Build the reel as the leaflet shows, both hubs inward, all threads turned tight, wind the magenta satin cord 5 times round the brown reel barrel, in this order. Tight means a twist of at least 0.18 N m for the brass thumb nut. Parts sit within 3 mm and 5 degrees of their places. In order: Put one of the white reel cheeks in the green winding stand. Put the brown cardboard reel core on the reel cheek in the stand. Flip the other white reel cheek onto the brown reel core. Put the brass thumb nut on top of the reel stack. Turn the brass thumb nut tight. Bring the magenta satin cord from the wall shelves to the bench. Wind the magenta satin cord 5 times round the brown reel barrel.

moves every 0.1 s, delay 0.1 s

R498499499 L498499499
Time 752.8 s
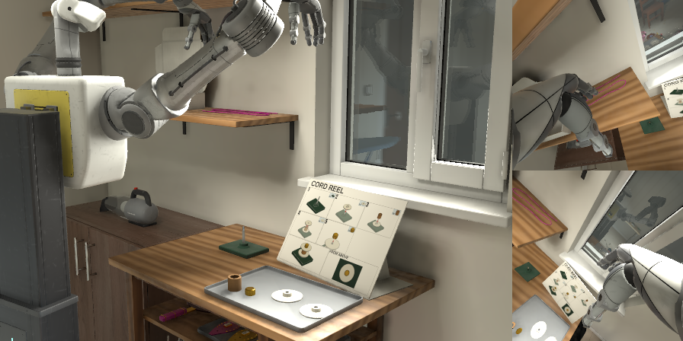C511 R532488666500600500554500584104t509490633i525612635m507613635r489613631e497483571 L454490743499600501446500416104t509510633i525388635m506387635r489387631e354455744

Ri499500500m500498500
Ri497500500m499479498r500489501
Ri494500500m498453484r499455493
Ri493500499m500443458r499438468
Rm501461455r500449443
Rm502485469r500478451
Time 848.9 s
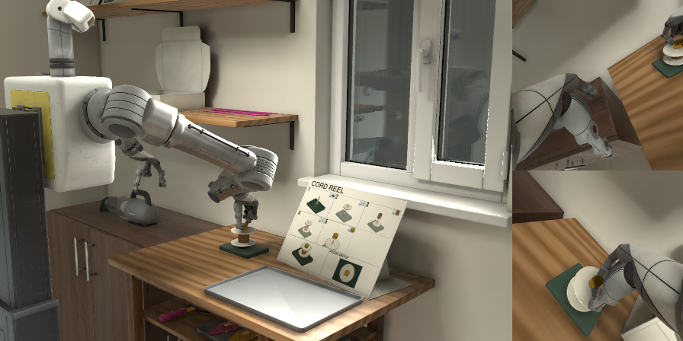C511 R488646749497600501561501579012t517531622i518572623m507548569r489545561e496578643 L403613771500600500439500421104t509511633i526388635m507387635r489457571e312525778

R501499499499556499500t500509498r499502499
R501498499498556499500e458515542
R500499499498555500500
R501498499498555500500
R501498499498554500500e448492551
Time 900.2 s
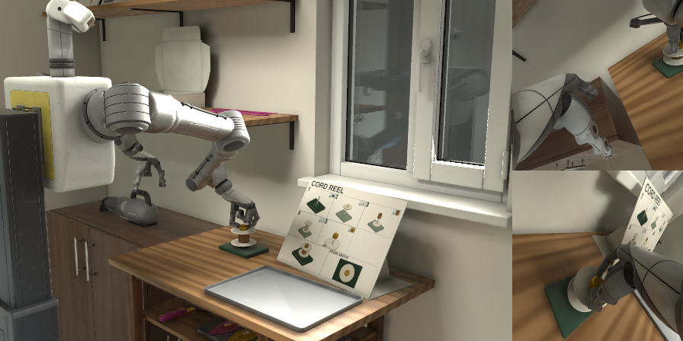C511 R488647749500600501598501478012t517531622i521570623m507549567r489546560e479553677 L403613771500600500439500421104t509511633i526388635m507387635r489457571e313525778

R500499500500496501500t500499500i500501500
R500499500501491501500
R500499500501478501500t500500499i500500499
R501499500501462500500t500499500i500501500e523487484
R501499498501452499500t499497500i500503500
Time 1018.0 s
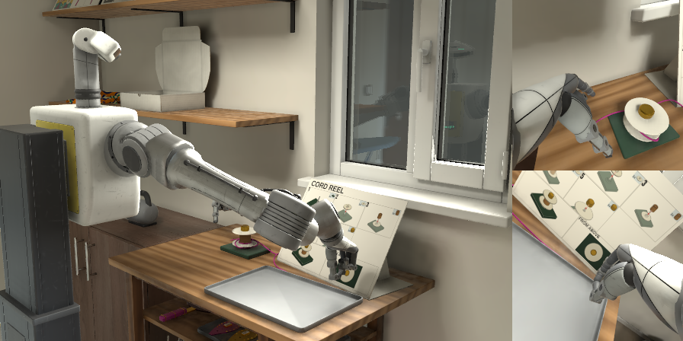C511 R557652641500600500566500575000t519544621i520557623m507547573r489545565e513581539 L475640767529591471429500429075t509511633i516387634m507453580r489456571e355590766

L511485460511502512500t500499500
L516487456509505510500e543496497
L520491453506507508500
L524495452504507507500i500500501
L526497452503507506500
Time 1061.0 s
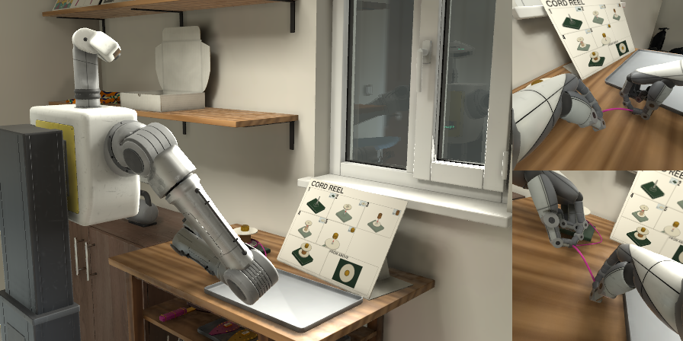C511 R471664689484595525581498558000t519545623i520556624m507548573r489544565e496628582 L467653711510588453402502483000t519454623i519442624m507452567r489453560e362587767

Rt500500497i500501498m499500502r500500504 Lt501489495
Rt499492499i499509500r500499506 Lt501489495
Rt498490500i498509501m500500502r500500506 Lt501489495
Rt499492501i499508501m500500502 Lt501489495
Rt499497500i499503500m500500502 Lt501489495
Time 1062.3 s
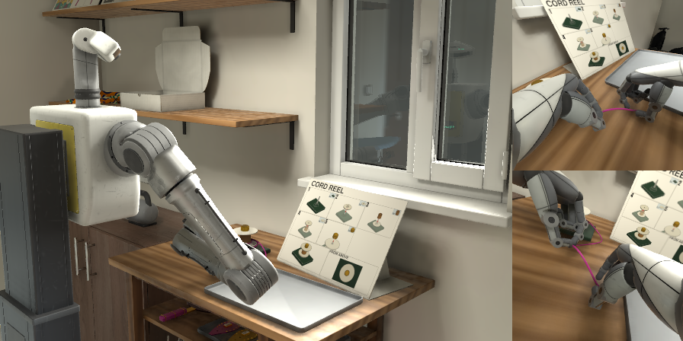C511 R471664690484596525581498558005t517535622i518567624m507547580r489544571e496628582 L467653711510588453402502483000t519454623i519442624m507452567r489453560e362587767

Lt501489495
Lt501489495
Lt501489495
Lt501489495
Rt500501500i500498500 Lt501489495
Rt501504500i501495500 Lt501489495
Rt501505500i501495500 Lt501489495
Rt501505500i501494500 Lt501489495
Rt501505500i500495500 Lt501489495
Rt501505500i500495499 Lt501489495
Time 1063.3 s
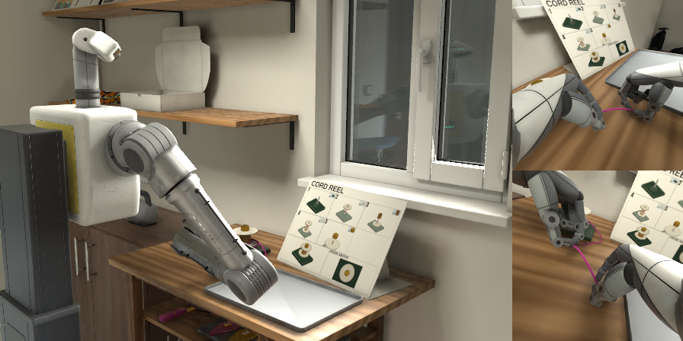C511 R471664690484595525581498558000t518540622i520560624m507547580r489544571e496628582 L467653711510588453402502483000t519454623i519442624m507452567r489453560e362587767

Rt501505500i501494499 Lt501489495
Rt501505500 Lt501489495
Rt500502499i500498499 Lt501489495
Rt501508497i501492496m500500499r500500499 Lt501489495
Rt502513494i502487492m500500496r500500497 Lt501489495
Rt502517493i503484491 Lt501489495
Rt502516493m500500497r500500497 Lt501489495
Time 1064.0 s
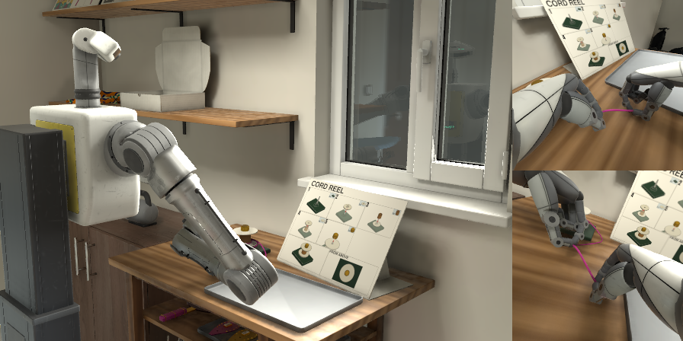C511 R471664690484595525581498558000t519544622i520556623m507547577r489544569e496628582 L467653711510588453402502483000t519454623i519442624m507452567r489453560e362587767

Rt502515494m500500497r500500497 Lt501489495
Rt502515493m500500497r500500497 Lt501489495
Rt502515493m500500497r500500497 L499500499t501491496i502508496m500500501r500501501
Rt502515493m500500497r500501497 L499502499t500500498i501501498m500500504r500502504
Rt502515493m500500497r500501497 L500503499t498509499i499493499m500501510r500501506
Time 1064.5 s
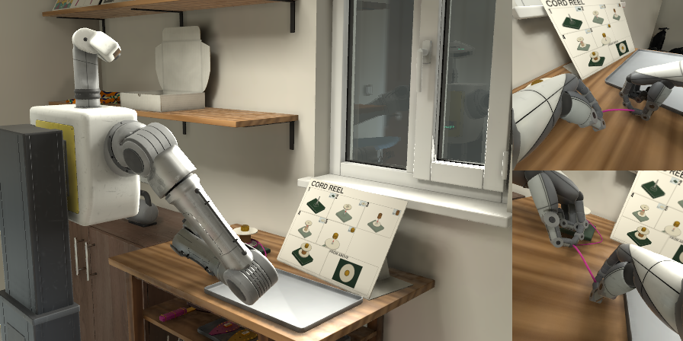C511 R471664690484595525581498558000t519544622i520555623m507547573r489544564e496628582 L467653711510588453402502483000t519454623i520442624m507452568r489454561e362587767

Rt502515494m500500497r500501497 L500503499t498512499i498491499m499500508r500503508
Rt502515494m500500497r500501498 L499503499i498491501m500500504r500502507
Rt502515493m500501498 L499503499i499496501m500500502
Rt502515493m500501498r500502499 L499499501m500500502
Rt502515493 L499491504m500500502
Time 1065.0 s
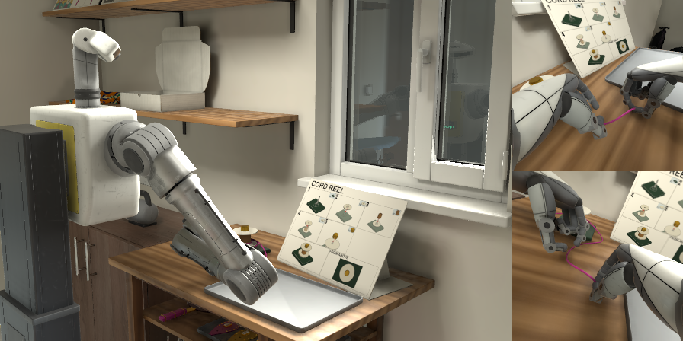C511 R471664690484595525581498558000t519544623i520555623m507548568r489546561e496628582 L467656711510588453402502483007t517466622i518432624m507452577r489457571e362588766

Rt502515494 L498485508m500500502
Rt502515494 L497484510
R500495499t502515493 L496485511501498500500
R500487499t502515493 L495486514504495501500m500500501
R504483498499499499500t502515493 L492486519506492503500
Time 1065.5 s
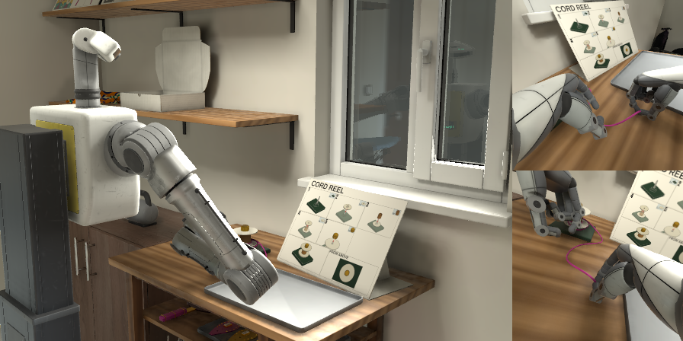C511 R471663689484595525581498558000t519544623i520555623m507548568r489547560e496628582 L466649717511588454402502480007t517466622i518432624m507453579r489457571e359583769

R511482495498498498500t502515494e516487502 L490484527508488504500
R523484490496496497500t502515494e524478496 L489484531509486504500
R535485485494494496500t502515493e530470488 L490484532509486504500
R544486482493493495500t502515493e532464484 L492488533509486504500
R549487481492493495500t502515493e532459482 L496492536509487504500
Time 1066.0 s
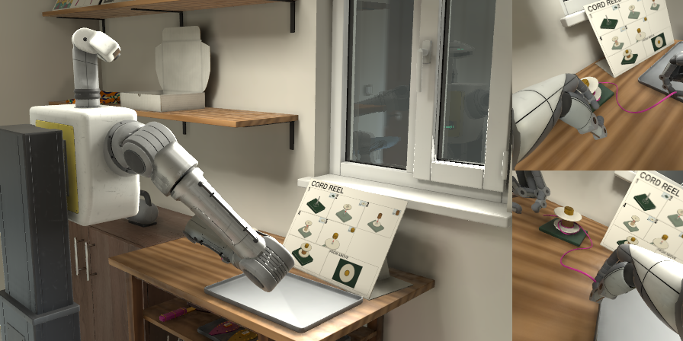C511 R487654684489598516576498565000t519544623i520555623m507548567r489547560e509615578 L460641735514595472410500456007t517466622i518432624m507453580r489457571e352574771

R550488483492493495500t502515493e528458482 L502497539508489504500
R552490484493494495500t502515493e523460481 L507503544505492503500
R553493485495495496500t502515493e518464481 L511509546503494502500
R554496486497497497500t502515494e514467482 L514512546502494501500
R552497488497497497500t502515494 L516513543502495500500
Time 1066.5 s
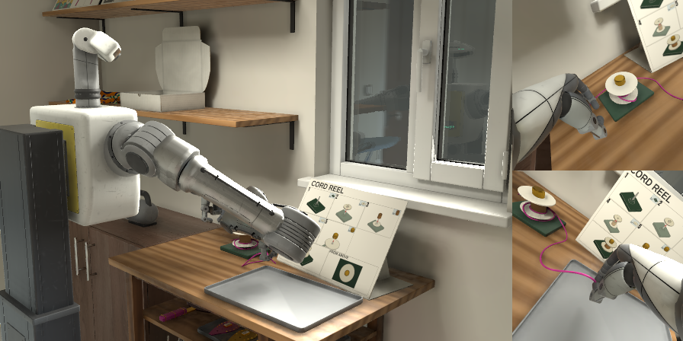C511 R516650675496600504569500573000t519544623i520555623m507548567r489547560e521594568 L464644759512598482418499443007t517466622i518432624m507453580r489457571e354572772

R550498488497497497500t502515494 L515514540502495500500
R542498490498498497500t502515493 L512512534502496501500
R531499493499499497500t502515493 L509508524502497500500
R518499496500499498500t502515493 L505504514
Rt502515494 L502501505501499499500
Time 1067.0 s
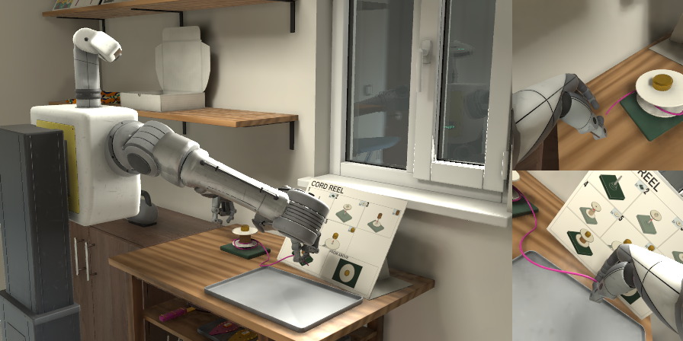C511 R536650671500600500566500575000t519544623i520555623m507548567r489547560e523586563 L471650776512598484422500438007t517466622i518432624m507453580r489457571e360574771

Rt502515494
R499499499t502515494 L499499499
Rt502515493
Rt502515493 L502503499500498500500t500499500
Rt502515493 L507509499500494500500
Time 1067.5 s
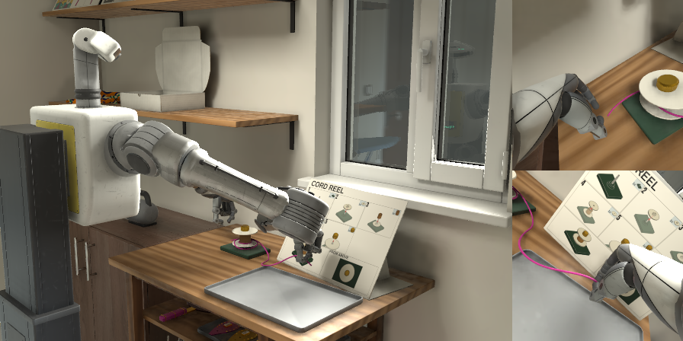C511 R536650671500600500566500575000t519544623i520555623m507548567r489547560e523585563 L471650776513598485422500437007t517466622i518432624m507453580r489457571e361574771

Rt502515494 L512515499501491500500
Rt502515494 L516521499502488499500
Rt502515493 L515522499501488499500
Rt502515493 L511518499501491499500
Rt502515493 L507514498501495500500
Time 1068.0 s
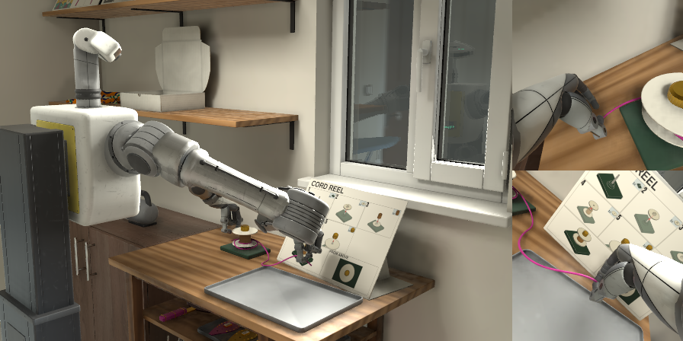C511 R536650671500600500566500575000t519544623i520555623m507548567r489547560e523585563 L479660776516598488436501424007t517465622i518432624m507453580r489457571e370583768

Rt502515494 L503513498501498500500
Rt502515494 L501512498
Rt502515493 L501510498
Rt502515493 L500506499
Rt502515493
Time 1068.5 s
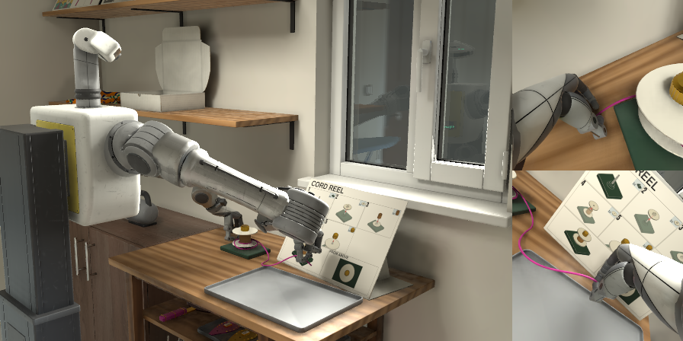C511 R536650671500600500566500575000t519544623i520555623m507548567r489547560e523585563 L480666776516598489437502422007t517465622i518432624m507453580r489457571e373587766

Rt502515494
Rt502515494 L499499499
Rt502515493
Rt502515493
R499499500t502515493 L499500500
Rt502515494 Lt501497500i501504499
Rt502515494 L499500499t501496500i501506499
Rt502515493 Lt501496500i501505500
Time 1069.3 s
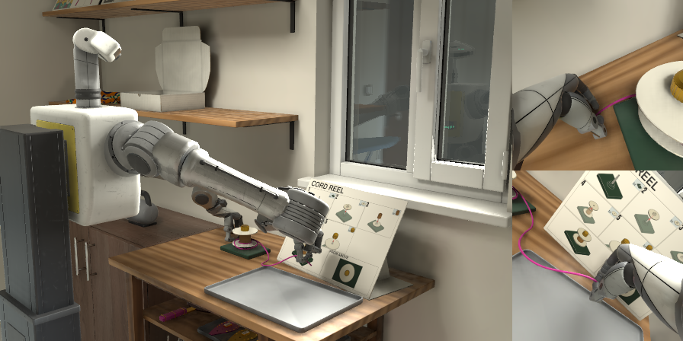C511 R536650671500600500566500575000t519544623i520555623m507548567r489547560e523585563 L480667776516598489437502422004t517464622i519434624m507453580r489457571e373587766

Rt502515493 Lt500496500i500504500
Rt502515493 Lt501496500i500504500
Rt502515493 Lt501496500i501505500
Rt502515493 Lt501496500i501505500
Rt502515494 Lt501495500i501505500
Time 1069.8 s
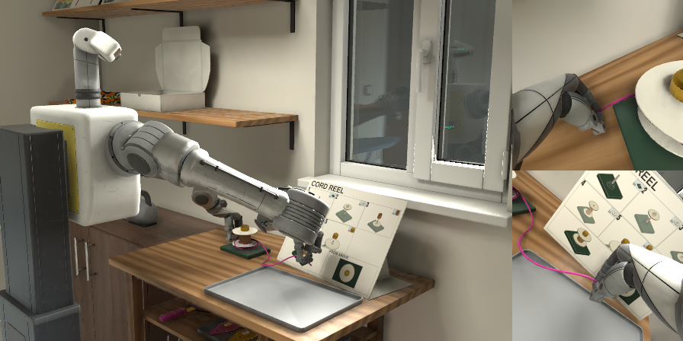C511 R536650671500600500566500575000t519544623i520555623m507548567r489547560e523585563 L481667776516598489437502423000t518459622i519440624m507453580r489457571e373587765

Rt502515494 Lt501494500i500506499
Rt502515493 Lt500497498i500503498
Rt502515493 Lt501492497i501508496m500500498r500500498
Rt502515493 Lt501489496i502510495m500500496r500500497
Rt502515493 Lt501491497i501508496r500500497
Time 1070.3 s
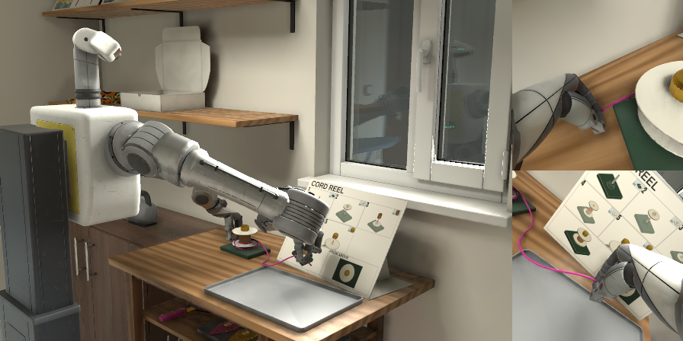C511 R536650671500600500566500575000t519544623i520555623m507548567r489547560e523585563 L481667776516598489437502423000t518458623i519442625m507453580r489457571e373587765

Rt502515493 Lt501492497m500500497r500500497
Rt502515494 Lt501493497m500500497r500500497
Rt502515494 Lt501492497m500500497r500500497
Rt502515493 Lt501492497m500500497r500499497
Rt502515493 L499498500t501491496i502509495m500500497r500499497
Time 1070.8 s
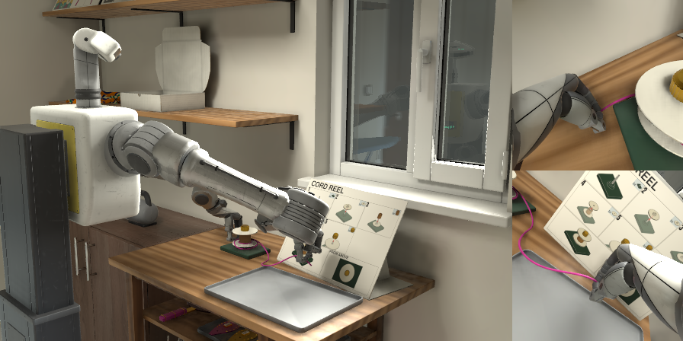C511 R536650671500600500566500575000t519544623i520555623m507548567r489547560e523585563 L481667776516598489437502423000t518457623i519443624m507452574r489457565e373587765

Rt502515493 L498495500t501490496m500500497r500499497
Rt502515493 L498494500499500499500t501490496m500500497
Rt502515493 L498496500497500496500t501490496i501510495m500500497r500499498
R501496497t502515493 L497498500495500494500t501490496m500499498
R504492493t502515494 L497499501493500492500t501489496i502510495r500498499
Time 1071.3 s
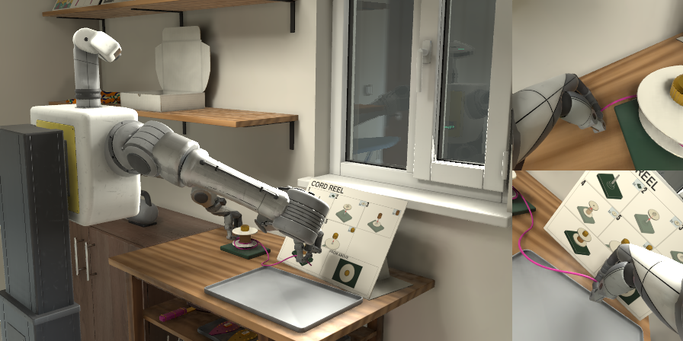C511 R536650671500600500566500575000t519544623i520555623m507548567r489547560e523585563 L480665776519597487437502422000t518456623i519443624m507452569r489455561e372587766

R507488489t502515494 L497498501492500491500t501489495i502511494
R508486487t502515493 L496498501492500491500t501488495
R508485487t502515493 L496498501492500491500t502487494i503513493
R509485487t502515493 L496499501492500490500t502485493i503514492
R510486487t502515493 L496499501492500490500t502485493
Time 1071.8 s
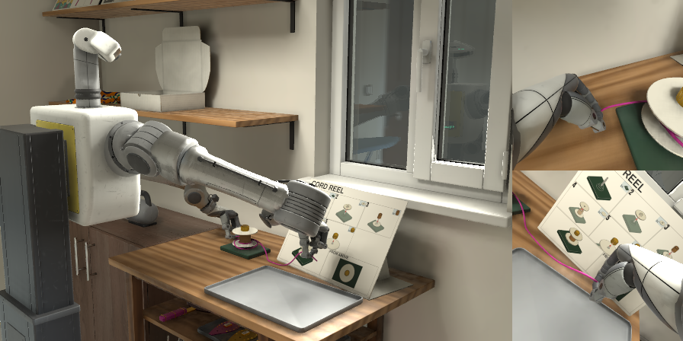C511 R541643665500600500566500575000t519545623i520555623m507548567r489547560e524577556 L480664776534590473437501422000t519456623i520444624m507451568r489453560e363589766

R509486487t502515493e502480493 L496499501492500491500t502485493i503514492
R508486487t502515493e501481492 L496499500491500491500t502485493
R508487488t502515494 L497499500491500490500t502485494
R506491491t502515494 L497498501493500491500t502485494
Rt502515493 L497499500495500493500t502485494
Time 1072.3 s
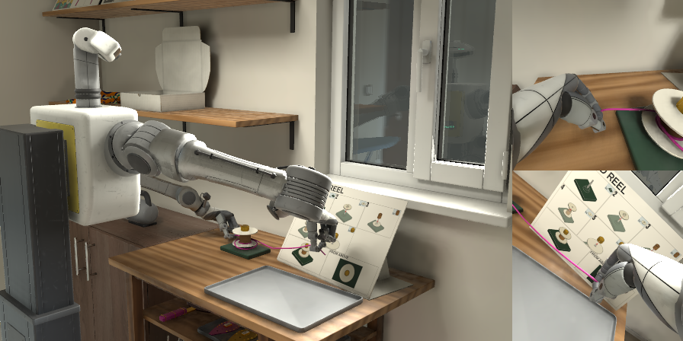C511 R546637659500600500566500575000t519545623i520555623m507548567r489547560e524568551 L479664776548578460437499423000t519456623i520444624m507451568r489453560e358594764

R500498499t502515493 L498499499496500495500t502485493
Rt502515493 L498500499t502485493
Rt502515493 Lt502485493
Rt502515493 L499499499500499499500t502485493
Rt502515493 Lt502485493
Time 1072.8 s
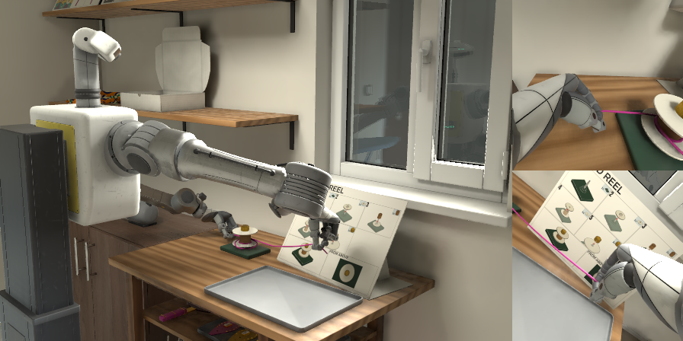C511 R547636658500600500566500575000t519545623i520555623m507548567r489547560e524568551 L478664777552573457437499422000t519455623i520444624m507451568r489453560e356600761

Rt502515493 L499499499t502485494
Rt502515493 Lt502485494
Rt502515493 Lt502485493
Rt502515493 Lt502485493
Rt502515493 Lt502485493
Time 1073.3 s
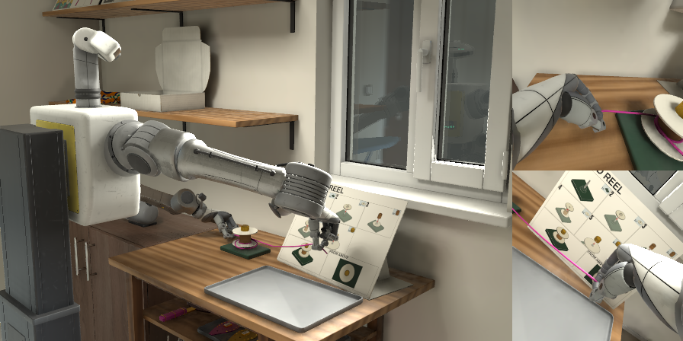C511 R547636658500600500566500575000t519545623i520555623m507548567r489547560e524568551 L478664777553573457437500422000t519455623i520444624m507451568r489453560e356600761

Rt502515493 Lt502485493
Rt502515493 Lt502485493
Rt502515493 Lt502485493
R498499502t502515493 Lt502485493
R493501510t502515493 Lt502485493
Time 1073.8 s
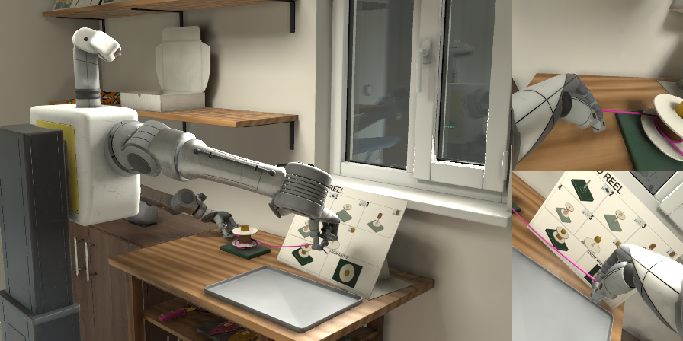C511 R546636659500600500566500575000t519545623i520555623m507548567r489547560e524568551 L478664776553573457437500422000t519455623i520444624m507451568r489453560e356600761

R488504521t502515493 Lt502485493
R482506534t502515493 Lt502485493
R478506543t502515493 Lt502485493
R475506548t502515493 Lt502485493
R473505549t502515493e505524552 Lt502485493
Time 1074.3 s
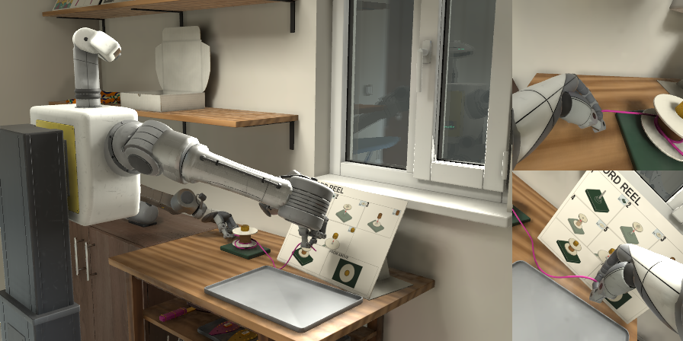C511 R537640677500600500566500575000t519545623i520555623m507548567r489547560e526581569 L478664777553573457437500422000t519455623i520444624m507451568r489453560e356600761

R473504549500499500500t502515493 Lt502485493
R474502549500498500500t502515493 Lt502485493
R474502549t502515493 Lt502485493
R474501548500499499500t502515493 Lt502485493
R474501549t502515493e492510554 Lt502485493
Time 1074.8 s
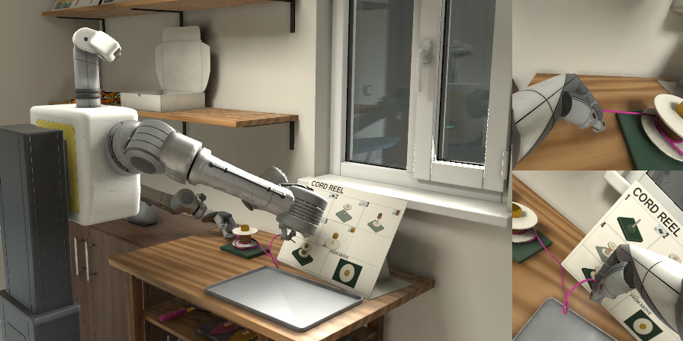C511 R524642702499600499565501576000t519545623i520555623m507548567r489547560e526589591 L478664777553573457437500422000t519455623i520444624m507451568r489453560e356599761

R475501549501498499500t502515493e491506552 Lt502485493
R477501547501497500500t502515493 Lt502485493
R481500545501496500500t502515493 Lt502485493
R483500544501496500500t502515493 Lt502485493
R484500543501495500500t502515493 Lt502485493
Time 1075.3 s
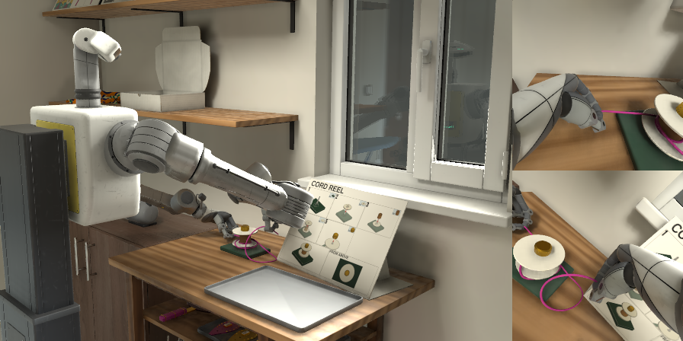C511 R512643728500600499561501580000t519545623i520555623m507548567r489547560e520593618 L478664777553573457437500422000t519455623i520444624m507451568r489453560e355599761

R485499542501493500500t502515493e486494539 Lt502485493
R486499541501491499500t502515493e486491537 Lt502485493
R487499539501489499500t502515493 Lt502485493
R486499536501487500500t502515494 Lt502485493
R484500531501484501500t502515494 Lt502485493
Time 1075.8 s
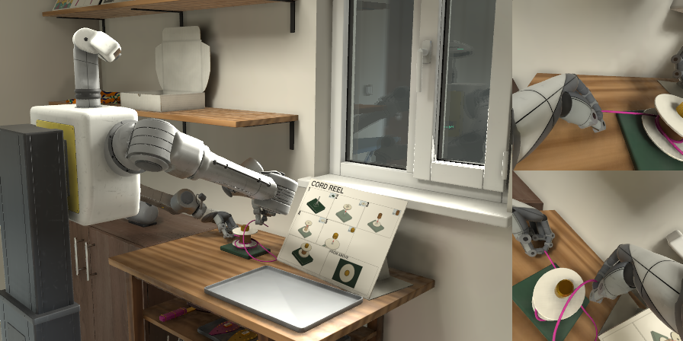C511 R504643751500600499547501588000t519545623i520555623m507548567r489547560e512590640 L478664777553573457437500422000t519455623i520444624m507451568r489453560e355599761

R481501527502482500500t502515493 Lt502485493
R478501522502482500500t502515493 Lt502485493
R474502518501481500500t502515493 Lt502485493
R469503510501481500500t502515493e492494513 Lt502485493
R466503501501482500500t502515493 Lt502485493
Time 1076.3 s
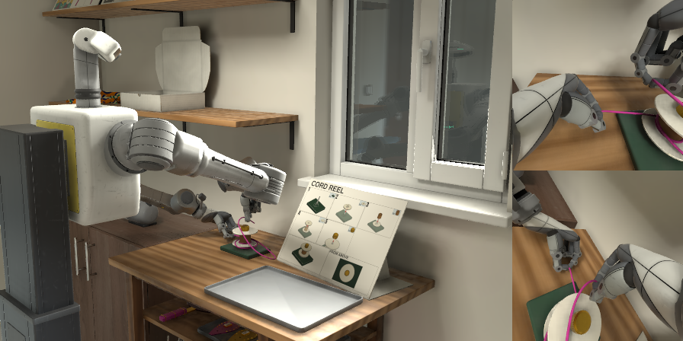C511 R491644764501600499515501599000t519545623i520555623m507548567r489547560e505586652 L478664777553573457437500422000t519455623i520444624m507451568r489453560e355599761

R466501490501483501500t502515493 Lt502485493
R469499481501485501500t502515493 Lt502485493
R476497471500488501500t502515493 Lt502485493
R484495464500491501500t502515493 L500498498t502485493
R495494460500495501500t502515493 Lt502485493
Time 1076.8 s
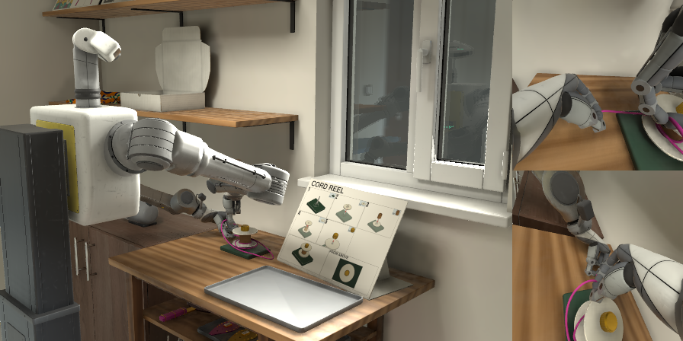C511 R475644756501600500488500599000t519545623i520555623m507548567r489547560e507586649 L478664777553573457437500422000t519455623i520444624m507451568r489453560e355599761

R507494459t502515493e522497469 Lt502485493
R518495461499502501500t502515493 Lt502485493
R525496463499505501500t502515493 Lt502485493
R531497465499507501500t502515493 Lt502485493
R535498466499509500500t502515493 Lt502485493
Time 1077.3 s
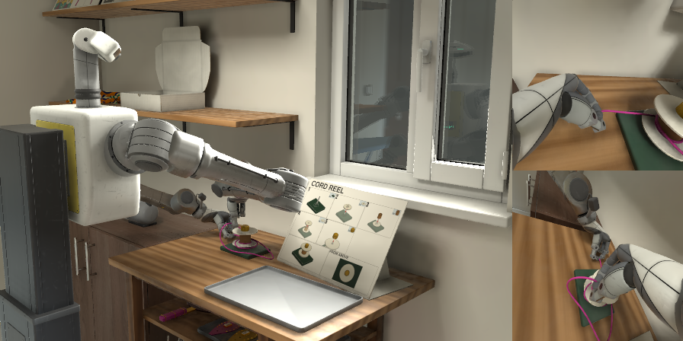C511 R482642737500600501490499599000t519545623i520555623m507548567r489547560e518587631 L478664777553573457437500422000t519455623i520444624m507451568r489453560e355599761

R538500465499512500500t502515493 Lt502485493
R540500463500514500500t502515493 Lt502485493
R539501460500515500500t502515493e510498459 Lt502485493
R538501458499515500500t502515493 Lt502485493
R536501455499514500500t502515493 Lt502485493
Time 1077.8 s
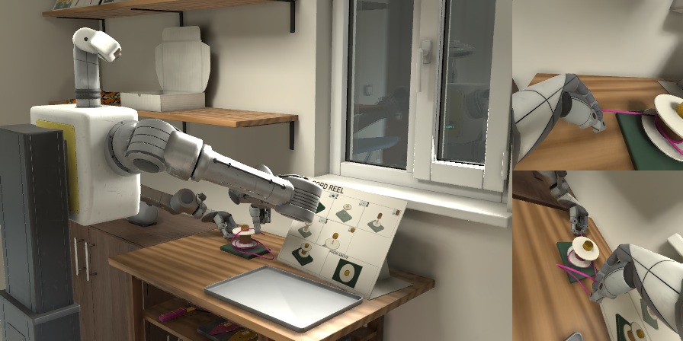C511 R503642717500600501514499599000t519545623i520555623m507548567r489547560e526587609 L478664777553573457437500422000t519455623i520444624m507451568r489453560e355599761

R533501454500513500500t502515493 Lt502485493
R531501453500513500500t502515493 Lt502485493
R531501453499513500500t502515493 Lt502485493
R531501453499512500500t502515493e500490459 Lt502485493
R530501454499512500500t502515493e499487460 Lt502485493
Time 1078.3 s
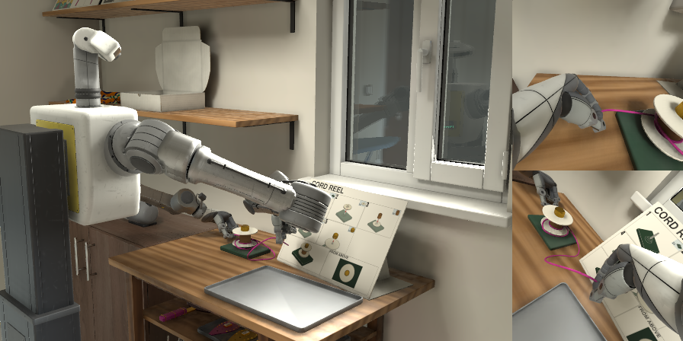C511 R523643690500600500540500592000t519545623i520555623m507548567r489547560e527584579 L478664777553573457437500422000t519455623i520444624m507451568r489453560e355600761

R529501455500512500500t502515493e496488462 Lt502485493
R526500460500511500500t502515493 Lt502485493
R520500469499509500500t502515493 Lt502485493
R513500479499506499500t502515493 Lt502485493
R506500490t502515493 Lt502485493
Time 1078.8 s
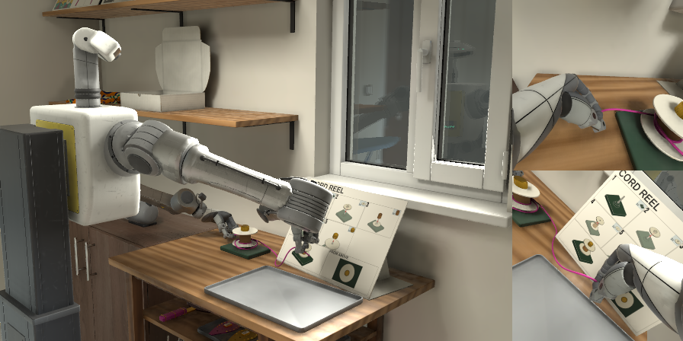C511 R535643673500600500555500583000t519545623i520555623m507548567r489547560e526579564 L478664776553573457437500422000t519455623i520444624m507451568r489453560e355600761

Rt502515493 Lt502485493
R499499500500500500500t502515493 Lt502485493
Rt502515493 Lt502485493
Rt502515493 Lt502485493
Rt502515493 Lt502485493
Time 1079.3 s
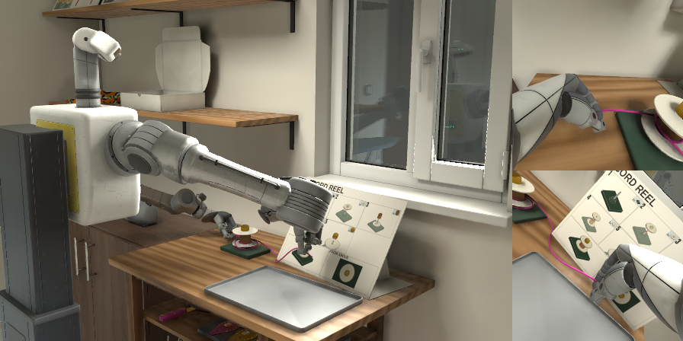C511 R536644671500600500556500583000t519545623i520555623m507548567r489547560e525579562 L478664777553573457437500422000t519455623i520444624m507451568r489453560e356600761

Rt502515493 Lt502485493
Rt502515493 Lt502485493
Rt502515493 Lt502485493
R498499501t502515493 Lt502485493
R494501509500501500500t502515493 Lt502485493
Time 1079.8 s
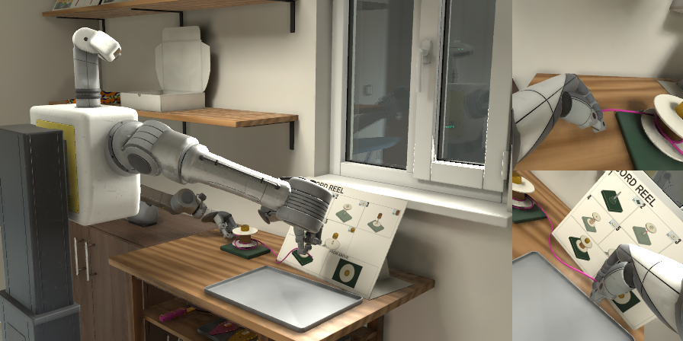C511 R536643671500600500556500583000t519545623i520555623m507548567r489547560e525579562 L478664777553573457437500422000t519455623i520444624m507451568r489453560e356600761

R488503519500503500500t502515493 Lt502485493
R482504530500505500500t502515493 Lt502485493
R478505539500506500500t502515493e501525544 Lt502485493
R475506544500506499500t502515493e499525551 Lt502485493
R473506545500506499500t502515493 Lt502485493
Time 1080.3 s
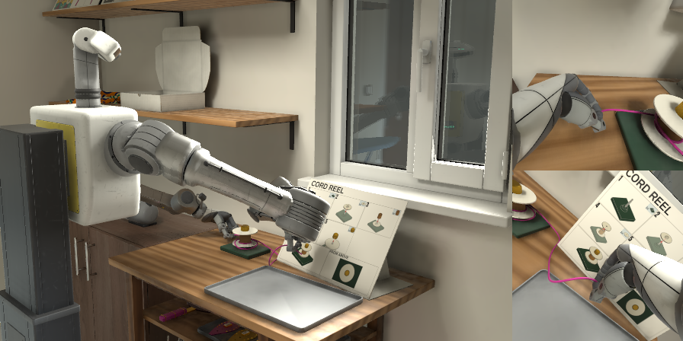C511 R528646686499600500562500578000t519545623i520555623m507548567r489547560e525587575 L478664777553573457437500422000t519455623i520444624m507451568r489453560e356600761

R473506545500507500500t502515493 Lt502485493
R475506545500507500500t502515493 Lt502485493
R477506543500505499500t502515493e488516551 Lt502485493
R480505541501503499500t502515493e488510548 Lt502485493
R482505540501503500500t502515493e486508545 Lt502485493
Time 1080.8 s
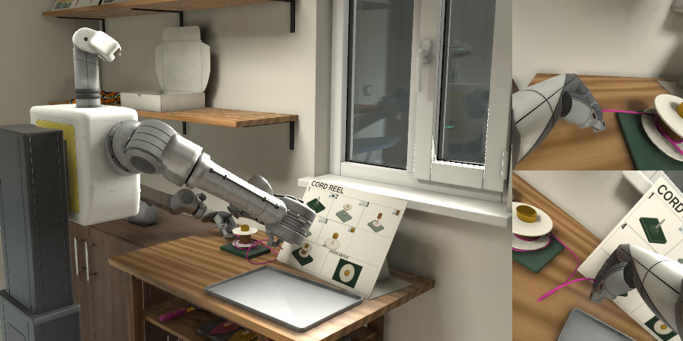C511 R514650713500600500571500570000t519545623i520555623m507548567r489547560e519600608 L478664777553573457437500422000t519455623i520444624m507451568r489453560e355599761

R484504540500503500500t502515493e485506545 Lt502485493
R488503539t502515493e485502542 Lt502485493
R494502539t502515493e486499538 Lt502485493
R500500538501498499500t502515493e488495535 Lt502485493
R505499537501497499500t502515493e489492533 Lt502485493
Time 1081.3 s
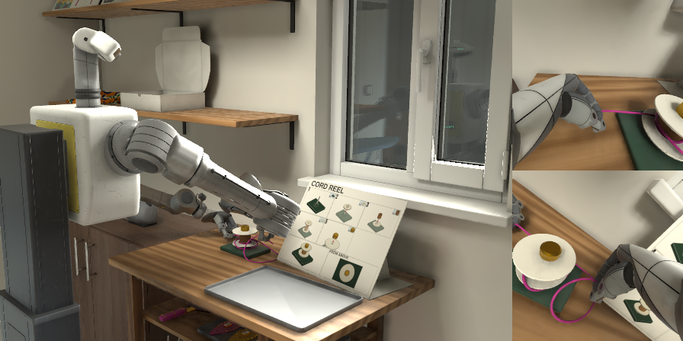C511 R509652733500600499573501569000t519545623i520555623m507548567r489547560e513601626 L478664777553573457437500422000t519455623i520444624m507451568r489453560e355599761

R506498536501495500500t502515493 Lt502485493
R505497535501494500500t502515493 Lt502485493
R504497535502492500500t502515493 Lt502485493
R501497533502491500500t502515493 Lt502485493
R497497529502489500500t502515493 Lt502485493
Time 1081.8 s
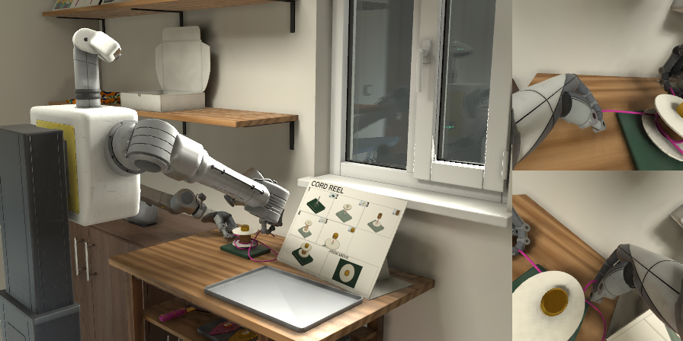C511 R510652753499600499564501577000t519545623i520555623m507548567r489547560e506596643 L478664777553573457437500422000t519455623i520444624m507451568r489453560e355599761

R492498524501487499500t502515493 Lt502485493
R487498519501484499500t502515493 Lt502485493
R484498516502483500500t502515493e495490513 Lt502485493
R483499514502483501500t502515493e494492512 Lt502485493
R485498513501484500500t502515493e492493512 Lt502485493
